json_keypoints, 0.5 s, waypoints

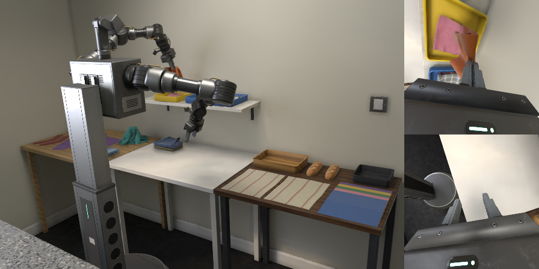R 360 -257 1061, 16 49 -85, 98 -3 18, 50. L 741 206 1380, 44 4 -90, 89 13 44, 4. Base. Camera -1066 -1552 1645, 73 62 -29, 63 -77 -6
{"right": {"points": [339.9, -316.2, 1163.0, 325.3, -255.9, 1054.5, 394.1, -257.7, 1066.7]}, "left": {"points": [687.6, 201.7, 1487.2, 751.2, 207.5, 1384.9, 730.3, 204.3, 1374.4]}, "base": [0.0, 0.0, 0.000]}

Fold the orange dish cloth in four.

{"right": {"points": [339.9, -316.6, 1162.8, 325.3, -256.2, 1054.3, 394.0, -258.0, 1066.5]}, "left": {"points": [723.7, 203.4, 1469.4, 791.9, 208.8, 1369.9, 768.9, 207.1, 1357.5]}}
